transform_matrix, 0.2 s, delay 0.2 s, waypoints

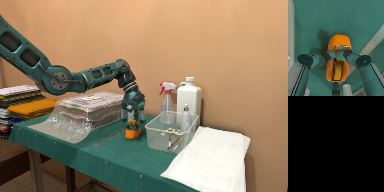R 594 -145 46, 11 9 -99, 3 99 10, 52, tips 0 -10 152, 8 4 153, -73 42 152. Camera -76 -643 351, 81 54 -21, 55 -83 0
matrix: -0.994 0.035 0.106 0.594 0.044 0.995 0.091 -0.145 -0.102 0.096 -0.990 0.046; gripper: 0.052; thumb: 0.000 -0.010 0.152; index: 0.008 0.004 0.153; middle: -0.073 0.042 0.152

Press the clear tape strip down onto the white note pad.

matrix: -0.994 0.034 0.108 0.594 0.044 0.995 0.091 -0.146 -0.105 0.095 -0.990 0.047; gripper: 0.038; thumb: 0.000 -0.002 0.152; index: 0.000 0.000 0.148
